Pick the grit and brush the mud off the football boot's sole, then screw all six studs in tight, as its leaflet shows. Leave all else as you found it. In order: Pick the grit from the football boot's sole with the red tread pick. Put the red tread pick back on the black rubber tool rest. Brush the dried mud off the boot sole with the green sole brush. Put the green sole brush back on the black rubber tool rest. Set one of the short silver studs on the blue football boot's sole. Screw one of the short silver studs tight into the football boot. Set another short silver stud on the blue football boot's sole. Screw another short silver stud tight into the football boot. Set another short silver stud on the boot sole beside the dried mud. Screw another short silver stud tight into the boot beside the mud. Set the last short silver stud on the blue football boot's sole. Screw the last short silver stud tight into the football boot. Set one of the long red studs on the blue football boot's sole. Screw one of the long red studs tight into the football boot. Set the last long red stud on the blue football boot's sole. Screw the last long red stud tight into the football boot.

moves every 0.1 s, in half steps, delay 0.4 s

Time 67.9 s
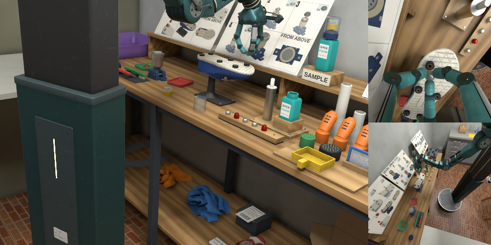C522 R567571603500600500418500443013t500485652i513508652m486508652e508530547

R500524500
R500522500
R500516500
R500512500
R500508500
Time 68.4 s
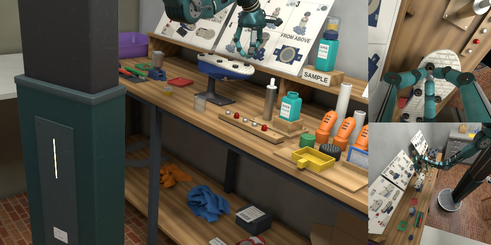C522 R567574603499600500418500443013t500485652i513508652m486508652e507531547

hold
R499504502500508500500
R499504502497548503500
R500504500497590507500
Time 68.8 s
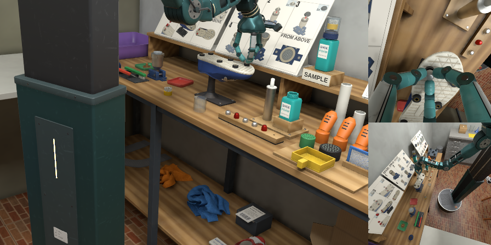C522 R567578603499600500418500443013t500485652i513508652m487508652e507531546

R500504500498612509500
R500504500498618509500
R500504500499620507500
R500504500502620507500
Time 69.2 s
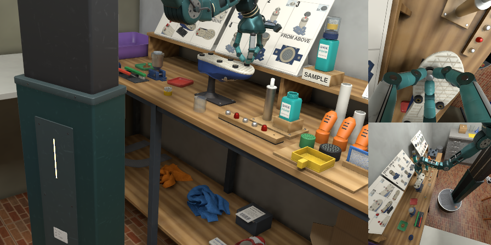C522 R567578603499600500411499455013t500485652i513508652m487508652e507531547

R500504500504618508500
R500506500505620507500i494496497m505497498
R499506502506620505500
R497504500509618505500
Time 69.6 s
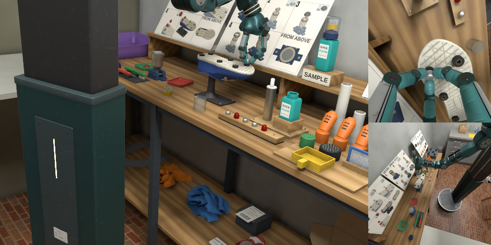C522 R567578603493600503406492534013t500485652i513508652m487508652e511522557

R497504500510618503500
R499506502509620502500
R497506503504620501500
R497504503502618501500
